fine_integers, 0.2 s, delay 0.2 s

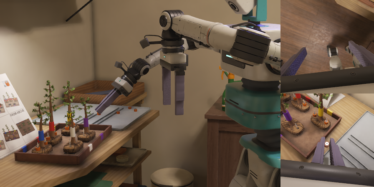R 569 -428 91, 74 8 -67, 10 -99 0, 14. L 408 165 232, 0 0 -100, 0 -100 0, 128. Base. Camera 783 1513 559, -20 -96 -20, -98 20 -2
56889,-42787,9057,-28267,-1461,-12556,1439,40782,16531,23151,-31415,-22,-29,12800,0,0,0

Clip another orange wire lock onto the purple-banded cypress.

59815,-37406,10359,-26757,-5403,-11879,17,40783,16536,23147,-31420,-24,-21,12800,-3,1,0
